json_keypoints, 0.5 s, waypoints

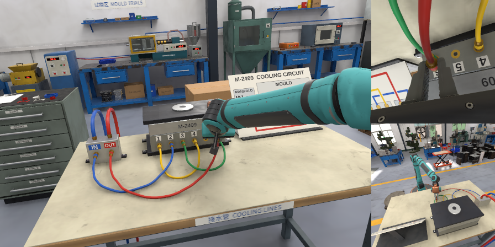R 804 123 940, 70 -24 -67, 32 95 -1, 14. Camera -12 447 1344, 91 -22 -36, -27 -96 -7
{"arm": {"points": [720.4, 152.1, 1020.2, 798.9, 106.7, 939.7, 810.0, 139.2, 939.5]}}

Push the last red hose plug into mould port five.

{"arm": {"points": [770.4, 149.0, 983.3, 858.5, 130.6, 903.3, 860.5, 150.9, 903.4]}}
